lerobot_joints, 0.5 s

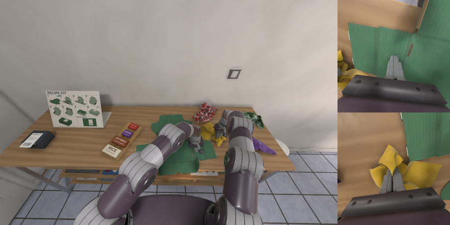R joints 20 67 14 48 2 53 -21, 568 -366 883, -1 3 -100, 0 100 3, 7. L joints -40 68 10 58 14 37 34, 469 -192 865, 2 -20 -98, -8 98 -20, 0. Torso joints 771. Base. Camera 25 -1 1652, 72 0 -69, 0 -100 0
{"right_j1.pos": 19.8, "right_j2.pos": 66.8, "right_j3.pos": 14.0, "right_j4.pos": 47.6, "right_j5.pos": 2.0, "right_j6.pos": 52.8, "right_j7.pos": -20.8, "right_grip.pos": 7, "left_j1.pos": -39.7, "left_j2.pos": 68.0, "left_j3.pos": 9.7, "left_j4.pos": 58.0, "left_j5.pos": 13.8, "left_j6.pos": 36.6, "left_j7.pos": 34.0, "left_grip.pos": 0, "t1.pos": 771.3, "forward.pos": 0.0, "left.pos": 0.0, "turn_left.pos": 0.0}

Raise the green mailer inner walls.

{"right_j1.pos": 19.8, "right_j2.pos": 68.9, "right_j3.pos": 12.5, "right_j4.pos": 45.2, "right_j5.pos": 1.6, "right_j6.pos": 54.2, "right_j7.pos": -20.5, "right_grip.pos": 4, "left_j1.pos": -39.0, "left_j2.pos": 62.5, "left_j3.pos": 13.9, "left_j4.pos": 64.9, "left_j5.pos": 17.4, "left_j6.pos": 31.8, "left_j7.pos": 27.0, "left_grip.pos": 0, "t1.pos": 771.0, "forward.pos": 0.0, "left.pos": 0.0, "turn_left.pos": 0.0}
